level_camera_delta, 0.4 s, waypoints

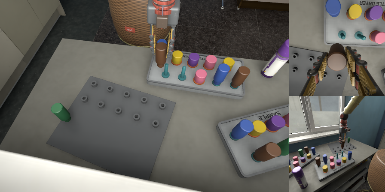R 40 500 489, -1 100 -2, 99 0 -13, 42. Base. Camera 711, -4 86 51, 100 4 0

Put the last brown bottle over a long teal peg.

R527518523501498499499 B500500500
